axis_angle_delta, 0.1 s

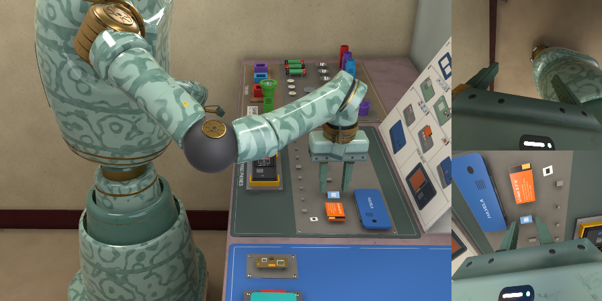R 532 -283 829, -1 -1 -100, -100 -5 1, 36. L 169 309 570, -1 -1 -100, 1 -100 1, 110. Base. Camera 366 -1147 1433, -6 86 -51, 100 5 -4

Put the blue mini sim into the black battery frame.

right position: 0.0 0.0 -0.5; rotation: 0.03 0.02 -1.00 0.9
base: 0.0 0.0 0.0
